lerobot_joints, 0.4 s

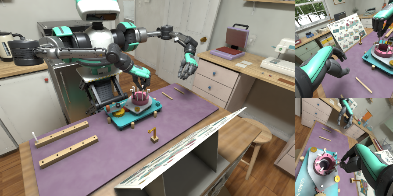R joints 112 40 -97 97 112 -49 -15, 505 -1 179, 3 11 -99, 37 92 12, 0, tips 15 38 123, 17 53 125, 6 45 65, -10 42 58, -22 41 52. L joints 115 78 -105 102 126 -44 -10, 519 253 177, 1 -47 -88, -88 41 -23, 31, tips 15 -24 124, 23 -69 125, 6 -70 125, -10 -40 66, -22 -39 60. Torso joints 228. Base. Camera 1005 -380 558, -64 52 -57, 61 79 4
{"right_j1.pos": 111.9, "right_j2.pos": 39.5, "right_j3.pos": -96.7, "right_j4.pos": 97.0, "right_j5.pos": 112.3, "right_j6.pos": -48.7, "right_j7.pos": -14.9, "right_grip.pos": 0, "right_thumb_x.pos": 15.4, "right_thumb_y.pos": 37.8, "right_thumb_z.pos": 123.4, "right_index_x.pos": 16.5, "right_index_y.pos": 52.6, "right_index_z.pos": 125.5, "right_middle_x.pos": 6.0, "right_middle_y.pos": 44.7, "right_middle_z.pos": 64.8, "right_ring_x.pos": -9.8, "right_ring_y.pos": 41.5, "right_ring_z.pos": 58.1, "right_little_x.pos": -21.8, "right_little_y.pos": 41.5, "right_little_z.pos": 52.0, "left_j1.pos": 114.8, "left_j2.pos": 78.2, "left_j3.pos": -104.7, "left_j4.pos": 101.7, "left_j5.pos": 125.6, "left_j6.pos": -43.7, "left_j7.pos": -9.5, "left_grip.pos": 32, "left_thumb_x.pos": 15.1, "left_thumb_y.pos": -24.0, "left_thumb_z.pos": 124.3, "left_index_x.pos": 23.4, "left_index_y.pos": -69.5, "left_index_z.pos": 125.1, "left_middle_x.pos": 6.0, "left_middle_y.pos": -69.7, "left_middle_z.pos": 125.1, "left_ring_x.pos": -10.2, "left_ring_y.pos": -40.0, "left_ring_z.pos": 65.9, "left_little_x.pos": -21.6, "left_little_y.pos": -38.6, "left_little_z.pos": 59.6, "t1.pos": 228.0, "forward.pos": 0.0, "left.pos": 0.0, "turn_left.pos": 0.0}

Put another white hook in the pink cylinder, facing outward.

{"right_j1.pos": 111.3, "right_j2.pos": 39.6, "right_j3.pos": -96.9, "right_j4.pos": 97.3, "right_j5.pos": 111.8, "right_j6.pos": -48.1, "right_j7.pos": -14.8, "right_grip.pos": 0, "right_thumb_x.pos": 16.3, "right_thumb_y.pos": 43.5, "right_thumb_z.pos": 121.6, "right_index_x.pos": 17.8, "right_index_y.pos": 46.8, "right_index_z.pos": 122.7, "right_middle_x.pos": 6.0, "right_middle_y.pos": 44.8, "right_middle_z.pos": 64.8, "right_ring_x.pos": -9.9, "right_ring_y.pos": 41.7, "right_ring_z.pos": 58.0, "right_little_x.pos": -21.3, "right_little_y.pos": 40.7, "right_little_z.pos": 52.5, "left_j1.pos": 114.7, "left_j2.pos": 78.2, "left_j3.pos": -104.7, "left_j4.pos": 101.7, "left_j5.pos": 125.6, "left_j6.pos": -43.7, "left_j7.pos": -9.5, "left_grip.pos": 32, "left_thumb_x.pos": 15.3, "left_thumb_y.pos": -24.1, "left_thumb_z.pos": 124.3, "left_index_x.pos": 23.4, "left_index_y.pos": -69.4, "left_index_z.pos": 125.1, "left_middle_x.pos": 6.2, "left_middle_y.pos": -70.3, "left_middle_z.pos": 125.1, "left_ring_x.pos": -10.3, "left_ring_y.pos": -39.9, "left_ring_z.pos": 65.9, "left_little_x.pos": -21.3, "left_little_y.pos": -38.6, "left_little_z.pos": 59.7, "t1.pos": 228.0, "forward.pos": 0.0, "left.pos": 0.0, "turn_left.pos": 0.0}
